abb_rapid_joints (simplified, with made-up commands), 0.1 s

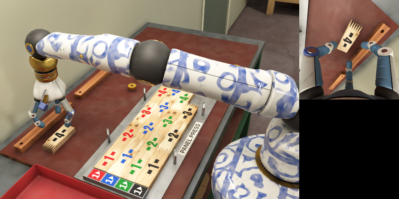R joints -21 72 -49 39 -134 -79 173, 712 73 91, 5 -1 -100, 100 -2 5, 68, tips 0 -42 147, 36 21 146, -36 21 147. Torso joints 562. Base. Camera 88 660 722, 38 -72 -58, -90 -44 -3
MoveAbsJ [-20.8,71.8,-48.9,38.8,-133.5,-78.8,173.2], v10, fine, tool0;
g_MoveTo 67.8;
Set_thumb [0.0,-42.1,146.6];
Set_index [35.9,21.3,146.5];
Set_middle [-36.0,21.4,146.6];
Set_torso [562.5];
Set_base [0.0,0.0,0.0];

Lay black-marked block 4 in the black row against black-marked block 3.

g_MoveTo 68.1;
Set_thumb [0.0,-41.9,146.5];
Set_index [36.1,21.4,147.3];
Set_middle [-35.6,21.8,146.5];
Set_base [0.0,5.4,0.0];
